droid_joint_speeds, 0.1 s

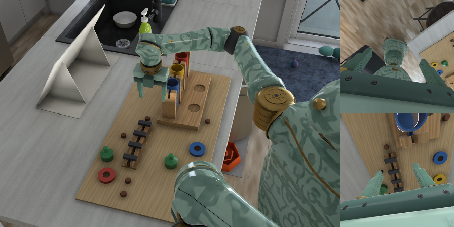R joints 91 107 -80 104 -128 118 -95, 273 -594 1091, -1 -1 -100, -79 61 0, 70. L joints 135 15 -101 81 -92 119 -156, 435 49 1297, 0 0 -100, 0 -100 0, 110. Torso joints 381. Base. Camera 599 312 1983, -28 -64 -71, -92 40 0

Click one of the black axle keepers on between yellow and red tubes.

[-0.05, -0.38, -0.46, -0.08, 0.23, -0.71, 0.66, 0.36, 0.00, 0.00, -0.01, -0.01, 0.00, 0.00, -0.01, 0.00, 0.000, 0.000, 0.000, 0.00]
